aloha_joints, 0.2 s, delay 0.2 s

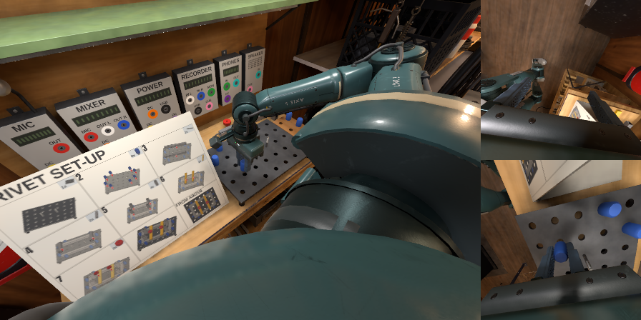R joints 86 84 -106 124 -103 74 -38, 329 -359 95, 0 -1 -100, 99 -17 1, 24. L joints -3 98 6 142 -84 84 -41, 272 309 213, 1 0 -100, 100 -7 1, 110. Torso joints 466. Base. Head -49 48. Camera 81 -59 551, 44 -50 -74, -75 -66 0
[-0.060, 1.711, 0.100, 2.482, -1.460, 1.474, -0.723, 1.00, 1.496, 1.462, -1.848, 2.167, -1.790, 1.288, -0.664, 0.22, 0.466, 0.000, 0.000, 0.000, -0.850, 0.840]

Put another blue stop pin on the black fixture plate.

[-0.058, 1.710, 0.099, 2.484, -1.460, 1.475, -0.721, 1.00, 1.522, 1.321, -1.910, 2.192, -1.821, 1.265, -0.488, 0.00, 0.466, 0.000, 0.000, 0.000, -0.849, 0.840]
